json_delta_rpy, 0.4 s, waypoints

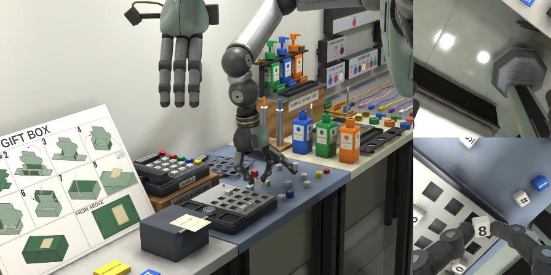R 427 -180 78, -13 -4 -99, -94 -31 13, 14, tips 0 -17 145, 23 96 135, 0 15 147, -23 95 136. L 480 411 471, 0 0 -100, 0 -100 0, 126, tips 0 76 145, 23 -74 147, 0 -74 147, -23 -74 147. Base. Camera 262 1490 743, 16 -94 -31, -99 -16 -3

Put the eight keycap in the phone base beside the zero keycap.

{"right": {"position": {"x": 29.5, "y": 60.0, "z": -0.5}, "rotation": {"roll": -0.2, "pitch": 0.3, "yaw": 37.2}, "grip": 0.00, "thumb": {"thumb_x": 0.0, "thumb_y": 3.5, "thumb_z": -1.0}, "index": {"index_x": 0.0, "index_y": -2.2, "index_z": 1.2}, "middle": {"middle_x": 0.0, "middle_y": -5.5, "middle_z": -1.7}, "ring": {"ring_x": 0.0, "ring_y": -1.3, "ring_z": 1.0}}, "left": {"position": {"x": -0.2, "y": 0.9, "z": -0.2}, "rotation": {"roll": 0.0, "pitch": -0.1, "yaw": 0.0}}, "base": {"forward": 0.0, "left": 0.1, "turn_left": 0.0}}
